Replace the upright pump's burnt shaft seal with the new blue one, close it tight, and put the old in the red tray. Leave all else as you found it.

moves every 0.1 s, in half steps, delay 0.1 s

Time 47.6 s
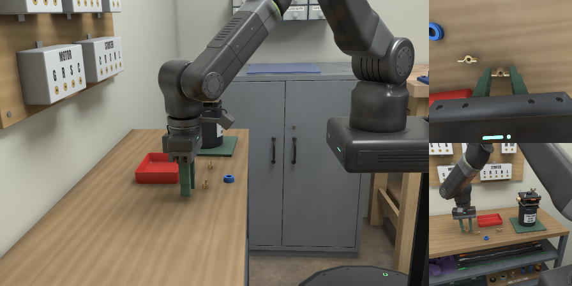C518 R484591452500600500485500401031e543465477

R501508503
hold
hold
R502500501500500500513
hold
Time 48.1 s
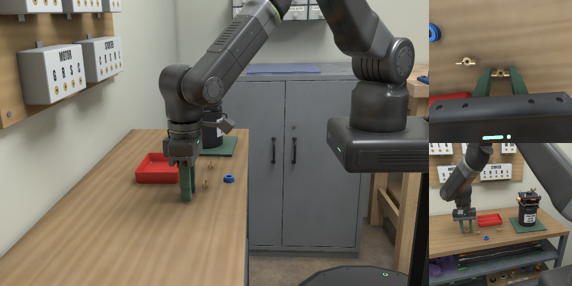C518 R484592452500600500485500401031e542465477

hold
hold
R501490503
R501478503
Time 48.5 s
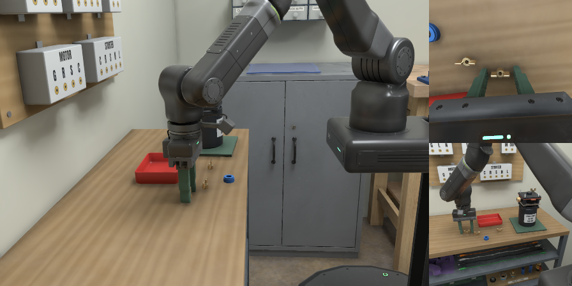C518 R484592452500600500485500401044e543465477

R503468504
R503466504
R502460510
R502448519
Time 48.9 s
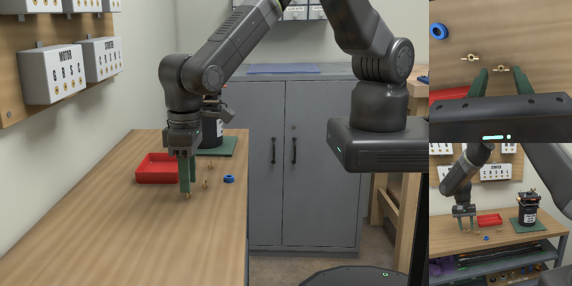C518 R484583454500600500485500401044e545461479

R501432534
R501420552
R502418565
R504422575
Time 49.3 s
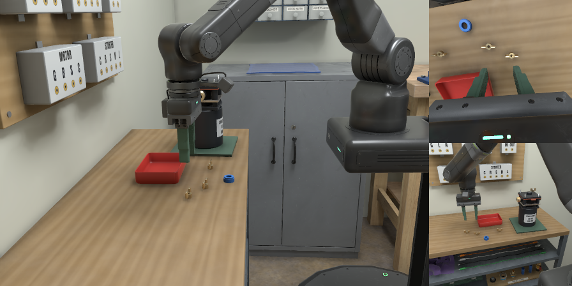C518 R484569463500600499485499401044e551451489

R503426581
R501430585
R502434588
R503438590
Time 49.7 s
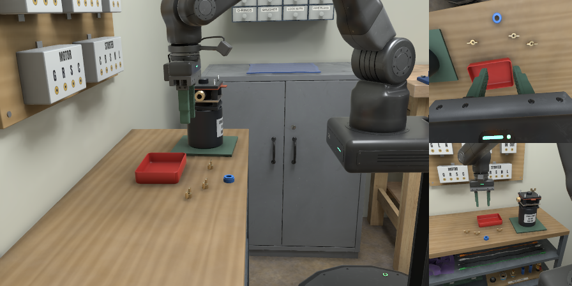C518 R484552483500600499485499401044e557442501

R502440592
R502444592
R503448595
R504450597
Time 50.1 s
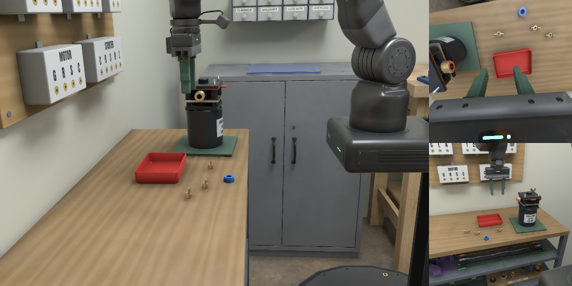C518 R484542501500600499485499401044e563436512

R503452599
R503456599
R502464601
R503470604
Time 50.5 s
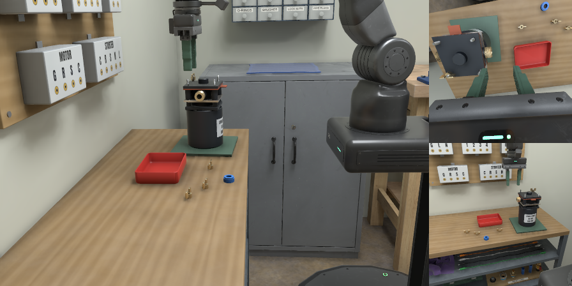C518 R484533522500600499485499401044e567434521

R502484601
R502500597
R503520581
R503538557
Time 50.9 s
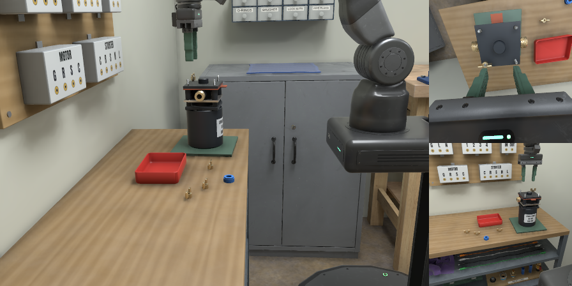C518 R484532543500600499485499401044e566434528

R501546534
R501540516
R502534505
R504530500
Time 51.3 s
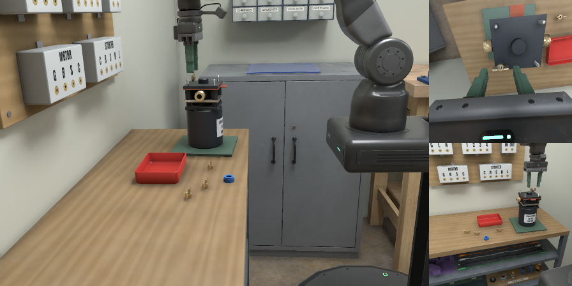C518 R484542548500600499485500401044e562436529

R503522499
R503510499
hold
hold
